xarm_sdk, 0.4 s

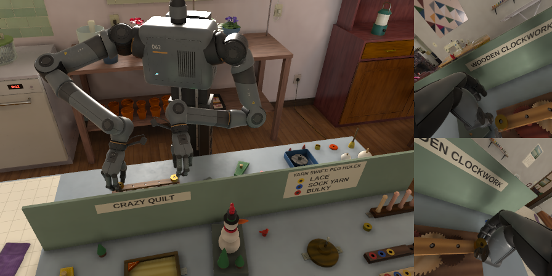R 462 -142 84, 0 0 -100, 99 -12 0, 21, tips 17 25 123, 25 62 125, 6 63 125, -13 42 57. L 390 72 138, 14 -7 -99, -82 -57 -8, 39, tips 17 -19 124, 26 -75 125, 6 -75 124, -13 -40 66. Base. Camera 1196 339 913, -79 -15 -60, -20 98 1
right.set_servo_cartesian([462.3, -142.3, 83.7, 179.9, -0.2, 83.4])
right.set_gripper_position(183)
right.move_thumb(16.8, 25.0, 123.3)
right.move_index(24.8, 61.6, 124.7)
right.move_middle(5.6, 62.6, 124.6)
right.move_ring(-13.5, 42.0, 56.7)
left.set_servo_cartesian([389.9, 71.9, 137.9, -175.6, -8.2, -55.6])
left.set_gripper_position(349)
left.move_thumb(16.9, -19.0, 123.7)
left.move_index(26.1, -75.1, 125.1)
left.move_middle(5.6, -74.7, 124.3)
left.move_ring(-13.1, -40.2, 66.4)
base.move(0.0, 0.0, 0.0)

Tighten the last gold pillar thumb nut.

right.set_servo_cartesian([461.6, -142.9, 83.7, 180.3, 0.0, 61.9])
right.set_gripper_position(54)
right.move_thumb(20.5, 58.3, 110.8)
right.move_index(23.4, 43.4, 117.3)
right.move_middle(5.6, 44.2, 116.1)
right.move_ring(-13.4, 42.1, 56.7)
left.set_servo_cartesian([408.3, 101.7, 168.8, -169.2, -19.8, -49.7])
left.set_gripper_position(352)
left.move_thumb(16.8, -19.1, 123.7)
left.move_index(26.4, -75.9, 125.1)
left.move_middle(5.6, -74.8, 124.3)
left.move_ring(-13.2, -40.4, 65.8)
base.move(-0.1, 0.0, 0.0)
